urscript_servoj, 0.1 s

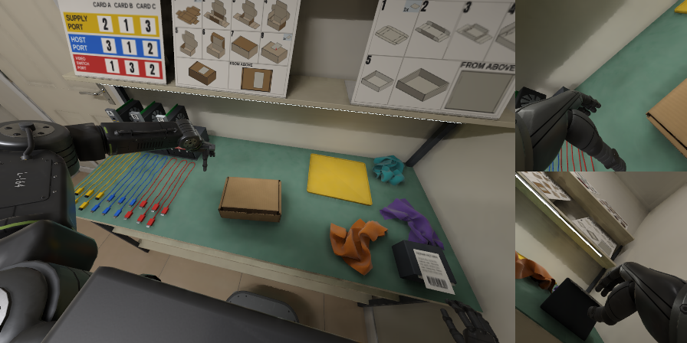R joints -30 11 50 75 -37 65 59, 264 -501 77, 87 1 -49, 49 1 87, 25, tips 12 20 105, 18 58 106, 4 59 105, -10 59 102, -23 61 92. L joints 91 58 -115 91 67 -47 53, 562 329 172, -17 -2 -98, -98 -12 17, 81, tips 13 11 103, 18 -89 104, 3 -90 105, -11 -90 102, -23 -88 86. Torso joints 829. Base. Head 13 50. Camera 127 18 695, 63 15 -77, 23 -97 0
servoj([-0.5176, 0.1933, 0.8670, 1.3074, -0.6377, 1.1367, 1.0264]) # right
rq_move(174) # right
set_thumb([0.012, 0.020, 0.105]) # right
set_index([0.018, 0.058, 0.106]) # right
set_middle([0.004, 0.059, 0.105]) # right
set_ring([-0.010, 0.059, 0.102]) # right
set_little([-0.023, 0.061, 0.092]) # right
servoj([1.5906, 1.0114, -2.0025, 1.5959, 1.1612, -0.8266, 0.9318]) # left
rq_move(0) # left
set_thumb([0.013, 0.011, 0.103]) # left
set_index([0.018, -0.089, 0.104]) # left
set_middle([0.003, -0.090, 0.105]) # left
set_ring([-0.011, -0.090, 0.102]) # left
set_little([-0.023, -0.088, 0.086]) # left
set_torso([0.829])
set_base([0.000, 0.000, 0.0000])
set_head([0.2309, 0.8707])

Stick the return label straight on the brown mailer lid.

servoj([-0.4873, 0.2034, 0.8455, 1.3121, -0.6509, 1.1005, 1.0265]) # right
rq_move(176) # right
set_thumb([0.012, 0.020, 0.104]) # right
set_index([0.018, 0.058, 0.105]) # right
servoj([1.5903, 1.0104, -2.0024, 1.5942, 1.1622, -0.8263, 0.9309]) # left
set_thumb([0.012, 0.012, 0.102]) # left
set_middle([0.004, -0.090, 0.105]) # left
set_little([-0.024, -0.088, 0.085]) # left
set_base([0.000, 0.000, 0.0003])
set_head([0.2297, 0.8701])
